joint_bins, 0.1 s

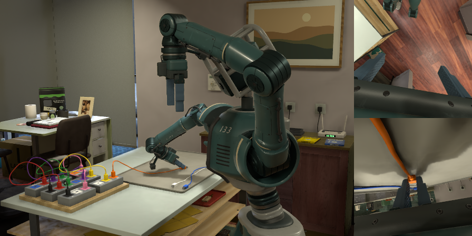R joints 75 95 -113 69 -111 94 -40, 91 -740 23, -75 -26 -62, 33 -94 -1, 14. L joints 162 37 -115 94 -33 109 -125, 305 178 471, 0 0 -100, 0 100 0, 110. Torso joints 424. Base. Camera 533 1310 633, -20 -96 -17, -98 20 -1

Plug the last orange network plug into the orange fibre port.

134 136 138 136 125 137 128 0 128 128 128 128 128 128 128 255 128 128 128 128
